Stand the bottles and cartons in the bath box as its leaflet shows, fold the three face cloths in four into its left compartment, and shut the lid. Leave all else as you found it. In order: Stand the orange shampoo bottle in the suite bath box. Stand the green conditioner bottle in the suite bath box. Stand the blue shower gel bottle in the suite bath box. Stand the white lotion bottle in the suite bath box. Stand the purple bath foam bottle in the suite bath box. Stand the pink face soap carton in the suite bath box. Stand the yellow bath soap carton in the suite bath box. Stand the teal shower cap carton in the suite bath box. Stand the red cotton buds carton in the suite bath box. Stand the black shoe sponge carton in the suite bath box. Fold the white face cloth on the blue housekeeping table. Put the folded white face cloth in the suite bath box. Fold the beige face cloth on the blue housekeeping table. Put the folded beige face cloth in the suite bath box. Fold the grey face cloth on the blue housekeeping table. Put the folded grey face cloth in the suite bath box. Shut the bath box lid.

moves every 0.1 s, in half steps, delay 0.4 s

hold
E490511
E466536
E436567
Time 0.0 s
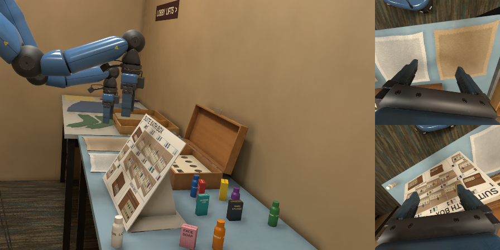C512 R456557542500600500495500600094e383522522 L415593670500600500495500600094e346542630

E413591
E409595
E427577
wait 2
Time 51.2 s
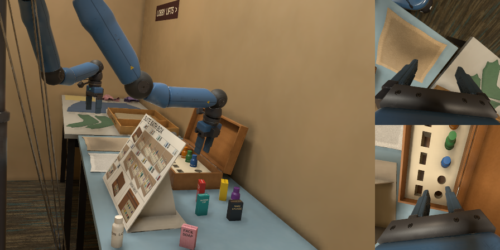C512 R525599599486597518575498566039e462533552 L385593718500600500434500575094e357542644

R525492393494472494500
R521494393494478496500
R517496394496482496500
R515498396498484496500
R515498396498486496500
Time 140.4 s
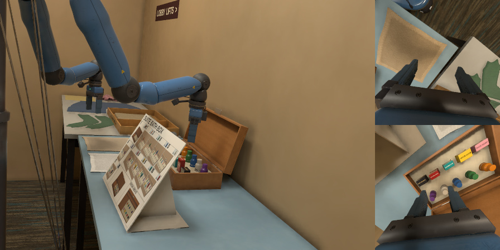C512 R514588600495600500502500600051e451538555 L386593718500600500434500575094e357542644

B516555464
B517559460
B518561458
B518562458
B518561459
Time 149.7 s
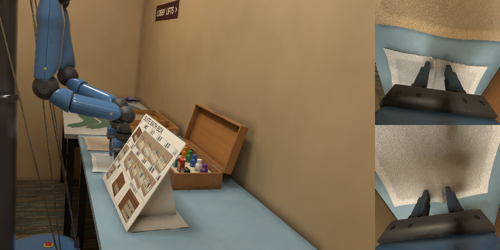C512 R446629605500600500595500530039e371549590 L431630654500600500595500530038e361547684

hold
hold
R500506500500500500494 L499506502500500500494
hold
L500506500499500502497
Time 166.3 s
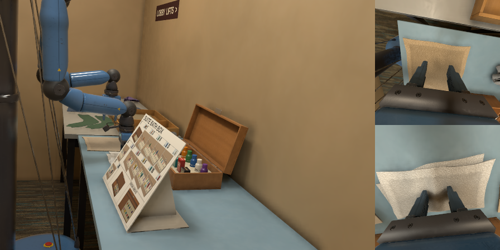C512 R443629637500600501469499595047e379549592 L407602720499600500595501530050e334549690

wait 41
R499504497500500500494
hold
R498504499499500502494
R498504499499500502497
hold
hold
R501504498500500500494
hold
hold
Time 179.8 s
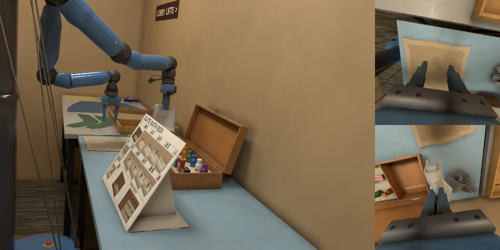C512 R480579708500600500467500594009e428511648 L408604720499600500595501530050e334550690

R500534500e500540500 L500534500e500540500
R500524500e498544499 L498524499e500540500
L498510499
hold
hold
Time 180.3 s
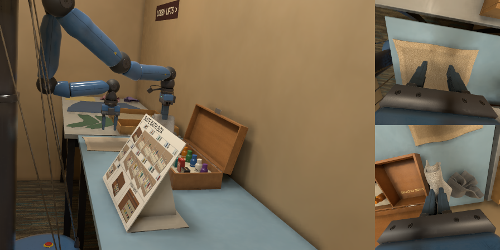C512 R480592708500600500467500594009e428522648 L408617720499600500595501530050e334561690

hold
hold
hold
hold
hold
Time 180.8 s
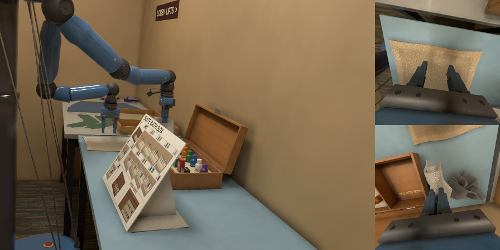C512 R480595708500600500467500594009e428528648 L407620720499600500595501530050e334566690

hold
hold
R503504491
R507506481
R511510470
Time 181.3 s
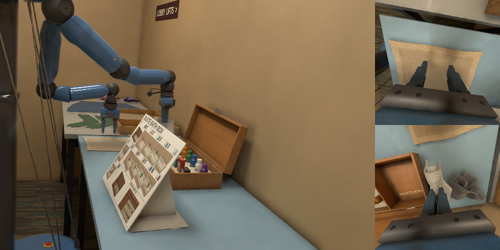C512 R480595708500600500467500594009e428528648 L407620720499600500595501530050e334566690

R516514461
R518516457498500499500
R515520459
R516524461
R514526462
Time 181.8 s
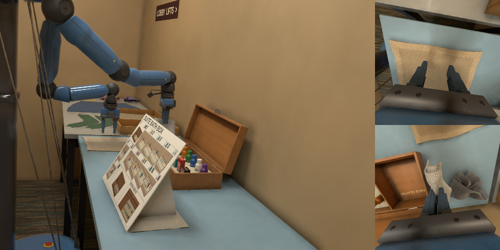C512 R481596705500600500467500594009e428530645 L407620720499600500595501530050e334566690

R514526462
R514528462
R513526464
R512528466
R510530467
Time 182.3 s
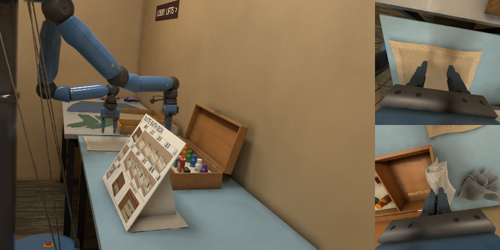C512 R486602693500600500467500594009e428536638 L407620720499600500595501530050e334566690

R511530470
R510530472
R509530469
R509530469
R510528472
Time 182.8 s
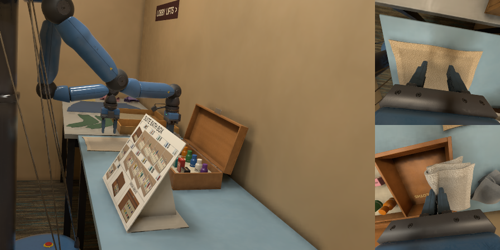C512 R489609684500600500467500594009e429539633 L407620720499600500595501530050e334566690

R510522472
R510520472
R510518474
R510516472
R508510471
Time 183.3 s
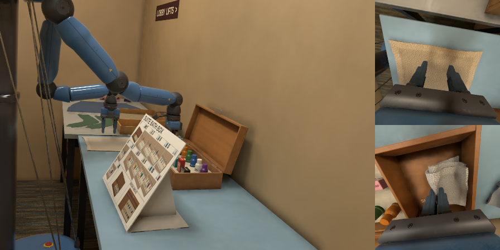C512 R492619675500600500467500594009e430540629 L407620720499600500595501530050e334566690

R508506473
R506504477
R506502483
hold
hold
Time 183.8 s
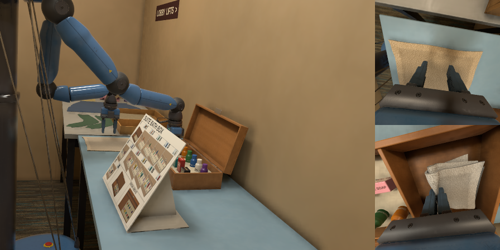C512 R495623668500600500467500594009e431542626 L407620720499600500595501530050e334566690

hold
R501500498500500500521
hold
hold
hold
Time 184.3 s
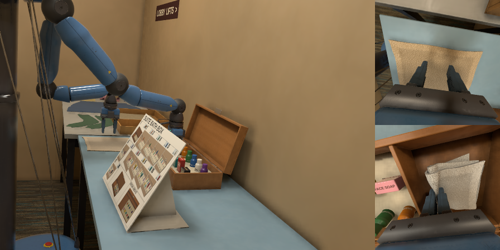C512 R496624664500600500467500594009e431543624 L407620720499600500595501530050e334566690

hold
hold
hold
hold
hold
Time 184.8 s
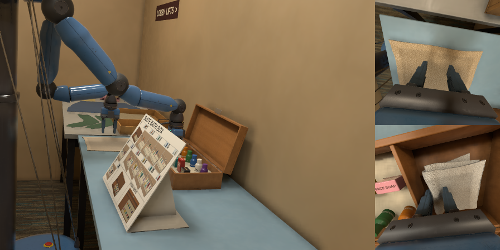C512 R496624664500600500467500594030e431543624 L407620720499600500595501530050e334566690

L500498500
R500490500e498492499 L500490500e500490500
R498474499e498476499 L500474500e500474500
R498458499e498462499 L500458500e500462500
R498450499e498460499 L500450500e500458500
R498448499e496462499 L500448500e500458500
R500456500e498460499 L500456500e500460500
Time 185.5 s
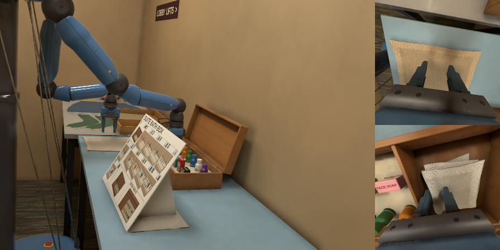C512 R497623664500600500467500594030e431542624 L407619720499600500595501530050e334566690

R500462500e501458503 L501462498e498460499
R500472500e503456503 L500470500e498460499
R500486500e503468503 Le498472499
R500496500 L498498499
hold
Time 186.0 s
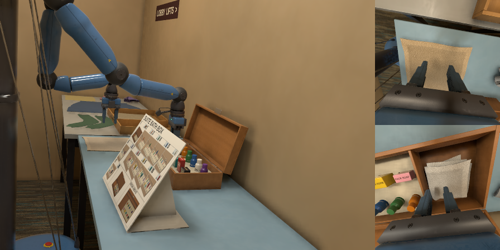C512 R496610664500600500467500594030e430531623 L407606720499600500595501530050e334555690

hold
hold
R491498501500506500500
R480496501500514500504
R468494499500522500500
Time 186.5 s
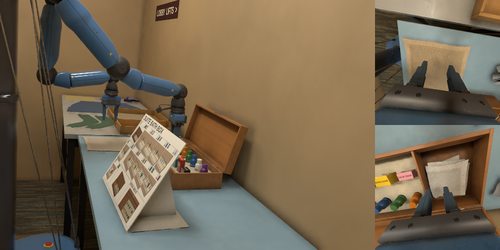C512 R496606664500600500467500594030e431525624 L407603720499600500595501530050e334549690

R458492499500528500506
R453492500500530500500
R453492500500532500500
R455492501500534500500
R455492501500532500505
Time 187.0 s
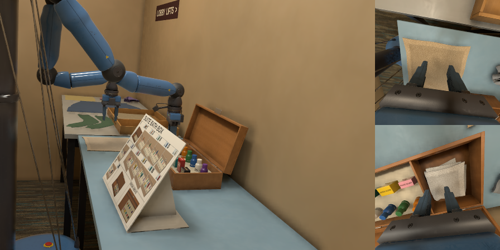C512 R493606664500600500477500597034e427529622 L407603720499600500595501530050e334549690

R455492501500532500500
R453492500499532502500
R453492500499532502500
R455492501500532500504 L500500500
R455494501500532500500
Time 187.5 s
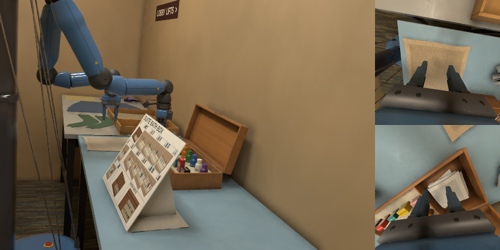C512 R479603664501600500511500599041e415537618 L407603720499600500595501530050e334549690

R452496502500534500500 L500500500
R449500505500534500500 L497504501
R444508507502534501503 L497510503500498500500
R440516512502532501500 L494516504
R439522516500532500500 L492520504501496498500
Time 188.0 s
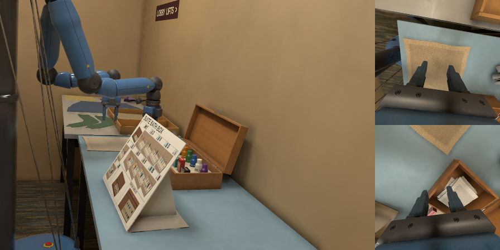C512 R467601664500600499538500592045e405542614 L407603720499600500595501530050e334549690

R438524518499532502500 L492520504
R436526517499532502500 L494520504500496500500
R436526517500534500500 L494520506
R437526515502534501503 L494520506500498500500
R439524516502532501500 L494522504501496498500
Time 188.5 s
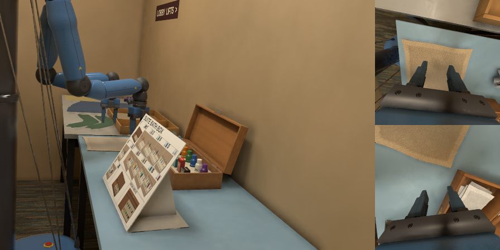C512 R451605667501600500565500576048e396546609 L406606720500600500595500532050e333549689

R441526517500530500500 L492522504
R446532514500526500500 L492528504500498500500
R453538513502522501500 L496534505500498500500
R466544511502514501500 L499544502
R478550509 L500550500
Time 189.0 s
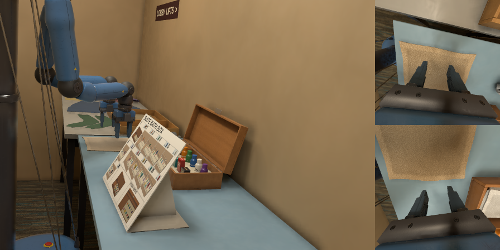C512 R432612672500600500587500549049e388547606 L405613722500600500594500535050e332549689

R486542508 L500542500
R492530505500500500500 L500528500
L500514500
R498504499
hold
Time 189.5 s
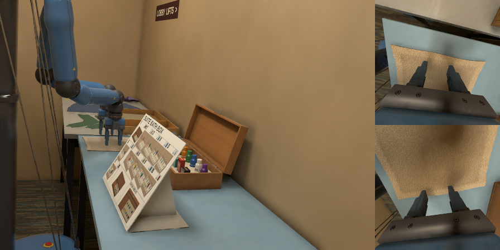C512 R422625675500600500593500536051e386548606 L403624722500600500593500536050e333549689

hold
R500500500 L500502500
R500502500 L500504500
R500506500 L500506500
R500508500 L500508500500498500500
